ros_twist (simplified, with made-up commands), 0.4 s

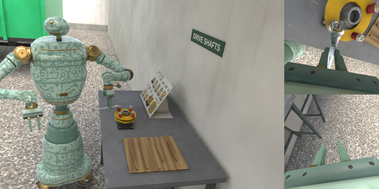R 456 -219 76, 71 4 -70, 5 -100 0, 33. L 406 267 134, 24 3 -97, 97 -7 24, 18. Base. Camera 1786 -248 890, -80 44 -40, 44 89 10

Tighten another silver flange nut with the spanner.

right_twist: {linear: {x: 0.000, y: 0.000, z: 0.000}, angular: {x: 0.00, y: 0.00, z: 0.00}}
right_gripper: {position: 0.033}
left_twist: {linear: {x: 0.008, y: 0.002, z: 0.001}, angular: {x: -0.05, y: 0.29, z: 0.01}}
left_gripper: {position: 0.000}
cmd_vel: {linear: {x: 0.000, y: 0.000}, angular: {z: 0.000}}
